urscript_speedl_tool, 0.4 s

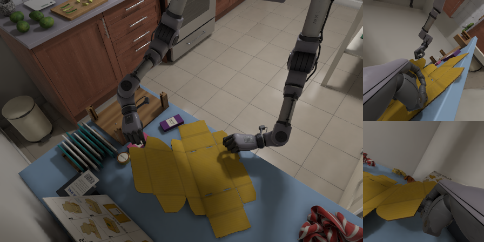R -208 843 568, 24 87 -44, 12 -47 -87, 0, tips 21 44 81, 20 47 124, 5 43 74, -11 40 66, -27 37 60. L 145 948 604, -66 75 -2, 75 66 2, 0, tips 16 -44 106, 21 -53 109, 5 -44 68, -12 -41 61, -27 -38 55. Base. Camera 963, -5 78 63, 100 6 0

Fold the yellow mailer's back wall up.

speedl(in_tool([0.108, 0.027, -0.058, -0.16, 0.07, -0.12]), a=5) # right
rq_move(255) # right
set_thumb([0.000, 0.000, 0.000]) # right
set_index([0.000, 0.000, 0.000]) # right
set_middle([0.000, 0.000, 0.000]) # right
set_ring([0.000, 0.000, 0.000]) # right
set_little([0.000, 0.000, 0.000]) # right
speedl(in_tool([0.000, 0.000, 0.000, 0.00, 0.00, 0.00]), a=5) # left
rq_move(254) # left
set_thumb([-0.002, 0.001, 0.000]) # left
set_index([0.000, -0.003, 0.002]) # left
set_middle([0.000, 0.000, 0.000]) # left
set_ring([0.000, 0.000, 0.000]) # left
set_little([0.000, 0.000, 0.000]) # left
set_base([0.000, 0.000, 0.000])
